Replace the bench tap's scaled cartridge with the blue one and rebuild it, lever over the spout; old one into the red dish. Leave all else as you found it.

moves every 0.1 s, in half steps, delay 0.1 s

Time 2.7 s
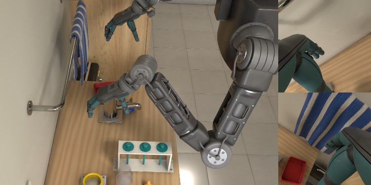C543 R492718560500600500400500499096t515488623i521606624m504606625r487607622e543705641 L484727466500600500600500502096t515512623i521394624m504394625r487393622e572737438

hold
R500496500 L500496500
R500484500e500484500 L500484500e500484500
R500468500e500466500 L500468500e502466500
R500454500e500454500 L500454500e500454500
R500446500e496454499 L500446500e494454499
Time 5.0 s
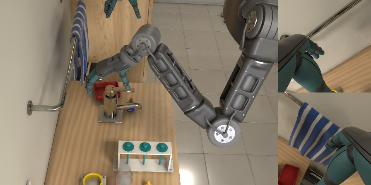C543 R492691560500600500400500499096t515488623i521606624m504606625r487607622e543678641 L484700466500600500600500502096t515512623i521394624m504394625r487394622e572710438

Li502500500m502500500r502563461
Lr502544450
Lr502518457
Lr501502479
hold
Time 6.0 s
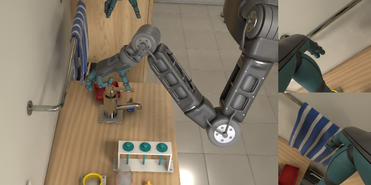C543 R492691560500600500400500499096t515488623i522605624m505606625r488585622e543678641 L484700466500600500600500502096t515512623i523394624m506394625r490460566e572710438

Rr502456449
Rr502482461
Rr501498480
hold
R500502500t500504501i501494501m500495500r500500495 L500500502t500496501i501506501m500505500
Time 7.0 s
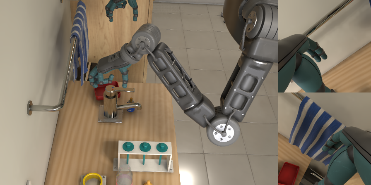C543 R491699565500600500400500493074t515503624i524592626m506591625r490540566e550678647 L485705478500600500600500492069t515495624i524413626m506411625r490460566e572711441

R498582546500484500500t500515500i499491500m500494499r500500498 L506542603500528500500t500494500i500504500m500505500
R497584548500484500500t500505500i500499500m500498500r500500499 L506542603502528500500t500496500
R497584548500484500500t500512499i500496500m500494499r500500498 L506542603502528500500t501483499i499509500m500506499r500500498
R497580548500484500500t500493500i500503500m500502501r500500501 L508540603502528500500t500495500i500502500m500503500r500500499
R496574544498486500500 L507540605500528500500t500502500m500501500
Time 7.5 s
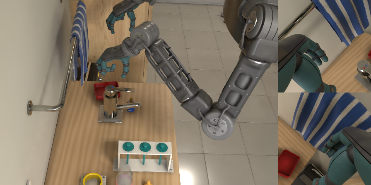C543 R490721577500600501402500479058t515513624i524586626m506586625r490540565e565673658 L487716504500600500595500467046t516481624i523421626m506420625r490460565e571713449

R498556533498488500500t500491500 L507542605500528500500r500500501e481500523
R499538521500492500500m500501500 L506542603502528501500i500498500m500498500e470494511
R498518509 L507540599502528501500e463488507
L507538597502526500500e457484508
L506530577502520500500e458482504
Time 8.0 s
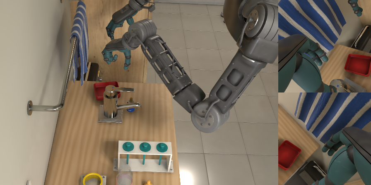C543 R490730582500600500404500473070t515504624i523589626m506589626r490540566e569671660 L489727531500600500584500445056t515488624i524418626m506418625r490460566e563711453

R500500500 L504522550502514500500e464484496
L501512522e480490494
Le491496498
L500500502
hold
hold
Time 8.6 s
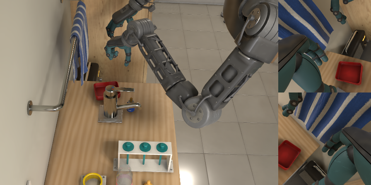C543 R490730582500600500404500473070t515504624i523589626m506589626r490540566e569671660 L489730538500600500580500440056t515488624i524418626m506418625r490460566e558709453

B500505496
B500515487
B500528477
B499540468
B498550460
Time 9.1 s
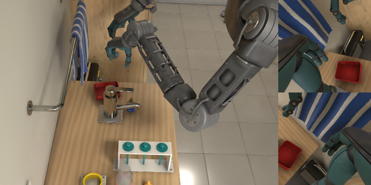C543 R493730579500600500402500478070t515504624i523589626m506589626r490540566e577671652 L490729535500600500576500435056t515488624i524418626m506418625r490460566e554709446

B497558453
B495564448
B492567445
B489567444
B486565446
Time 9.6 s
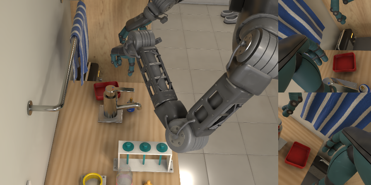C543 R507730564500600500400500497070t515504624i523589626m506589626r490540566e603671622 L495730522500600500563500422056t515488624i524418626m506418625r490460566e542709423

B485560449
B485553454
B485544461
B487534470
B491524479
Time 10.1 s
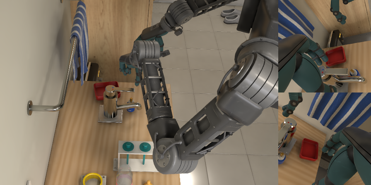C543 R521730551500600500401500513070t515504624i523589626m506589626r490540566e625671593 L503730511500600500550500414056t515488624i524418626m506418625r490460566e533709406

B495512489
hold
hold
hold
hold
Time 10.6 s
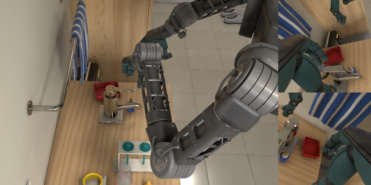C543 R523730550500600500401500514070t515504624i523589626m506589626r490540566e627671589 L504729510500600500549500413056t515488624i524418626m506418625r490460566e533709404

hold
hold
R492500510 L489504507
R480502521 L475510514
R463502542 L451516526e461476516
R449504555 L432524535e450468524
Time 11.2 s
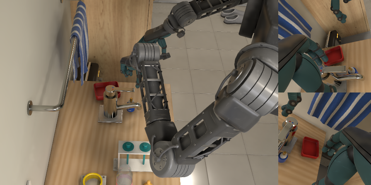C543 R520730552500600500401500514070t515504624i523589626m506589626r490540566e625672589 L501731512501600500548500413056t515488624i524418626m506418625r490460566e529707406

R441504565 L419526540
R445504564 L428526542
R458504549 L444520532
R471502532 L461512519
R487502513 L483508508
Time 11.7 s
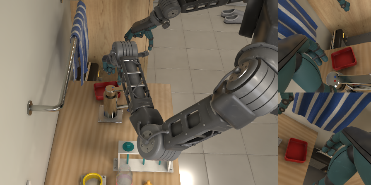C543 R507731567500600500401500514070t515504624i523589626m506589626r490540566e619673588 L484737521501600500548500412056t515488624i524418626m506418625r490460566e522702415

hold
L500500500
hold
L500502500
L498512499
L495526497498502500500
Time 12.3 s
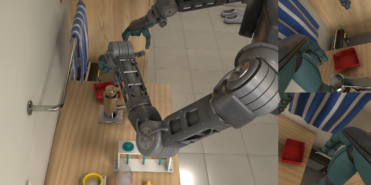C543 R506731568500600500401500514070t515504624i523589626m506589626r490540566e618674588 L482738522500600500548500413056t515488624i524418626m506418625r490460566e522702415

L495544497
L498556499
L500558498
L500552500
L500540500
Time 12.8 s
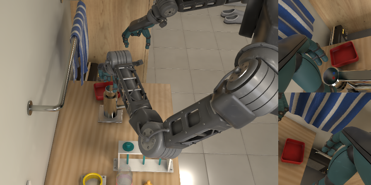C543 R506731568500600500401500514070t515504624i523589626m506589626r490540566e618674588 L481750521500600499548499412056t515488624i524418626m506418625r490460566e525703416

L500528500
hold
L500504500
hold
Lt500494500i500505500m500505500
hold
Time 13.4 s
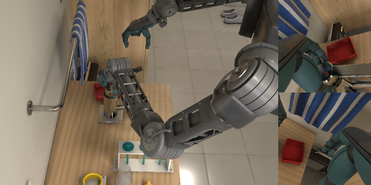C543 R506731568500600500401500514070t515504624i523589626m506589626r490540566e618674588 L481755521500600499548500412056t515488624i524418626m506418625r490460566e525704416

Li500505500m500505500
Lt500496500i500505500m500505500
Lt500496500i500506500m500505500
Li500506500m500505500
Lt500501500i500506500m500505500
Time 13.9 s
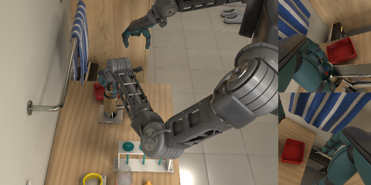C543 R506731568500600500401500514070t515504624i523589626m506589626r490540566e618674588 L481755521500600499548500412040t515481624i524426626m506426625r490460566e525704416

Lt500494499i500504499m500503499
Lt501480496i499509498m500508498r500500497
Lt503467490i498514496m500513495
Lt503466489i498516495m500514494r500500497
Lt503466489i498519495m500517494r500500497
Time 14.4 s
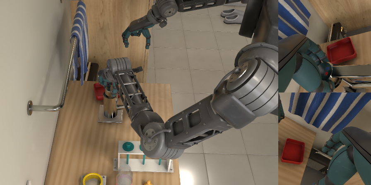C543 R506731568500600500401500514070t515504624i523589626m506589626r490540566e618674588 L481755521500600499548499412036t515479624i524428625m506428625r490460563e525704416

Lr500500497
Lr500500497
Lr500500497
L500492500
L500480500i497518495r500499497
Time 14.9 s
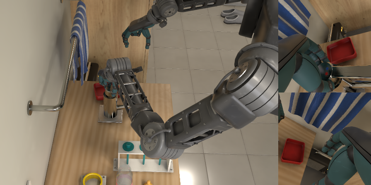C543 R506731568500600500401500514070t515504624i523589626m506589626r490540566e618674588 L481755521500600499548499412036t515479624i524429626m506428625r490460559e525704416

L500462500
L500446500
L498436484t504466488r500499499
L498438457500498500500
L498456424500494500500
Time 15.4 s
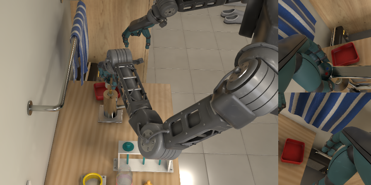C543 R506731568500600500401500514070t515504624i523589626m506589626r490540566e618674588 L481741518500600500548500412036t515479624i524428625m506428625r490458556e523703412

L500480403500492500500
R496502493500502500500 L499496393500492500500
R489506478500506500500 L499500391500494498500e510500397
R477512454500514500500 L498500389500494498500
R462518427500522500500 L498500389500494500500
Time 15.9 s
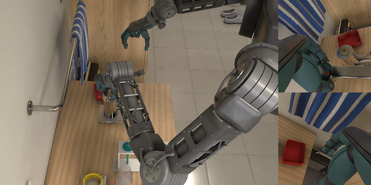C543 R504732564500600500402500519070t515504624i523589626m506589626r490540566e615677586 L481739491500600500554500416036t515479624i524428626m506428625r490458556e526704386

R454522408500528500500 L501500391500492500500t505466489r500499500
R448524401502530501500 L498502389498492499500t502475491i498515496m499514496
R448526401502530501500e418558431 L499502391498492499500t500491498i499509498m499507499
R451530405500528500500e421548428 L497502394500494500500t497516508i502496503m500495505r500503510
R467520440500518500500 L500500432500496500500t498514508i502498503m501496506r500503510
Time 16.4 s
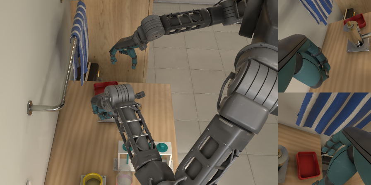C543 R491739539500600500410500544070t515504624i523589626m506589626r490540566e596693570 L481739463500600500559500419000t517452618i522443624m505446621r490458558e533697361

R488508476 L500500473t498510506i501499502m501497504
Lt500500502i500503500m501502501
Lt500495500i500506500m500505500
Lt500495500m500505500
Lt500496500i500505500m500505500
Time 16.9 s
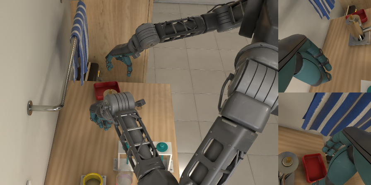C543 R490740536500600500411500546070t515504624i523589626m506589626r490540566e593694568 L481739459500600500560500420000t515459624i524445626m506446625r490460566e533695358

Lt501494498i499504498m500503498
R501500496500498500500t500507500i500494500m500493500 L499500496t501490496i499505498m499504497r500500499
R502500483496490501500t500512500i500490500m500488500 L501500485t500501499i500495500m500495500
R506498466492476502500t500512500i500489500m500488500 L500500473500498500500t500520501i503480501m500481501r500499500
R512498440488458501500t500505500i500498500m500497499 L501500461500496500500t500532501i502475501m500477501r500500501
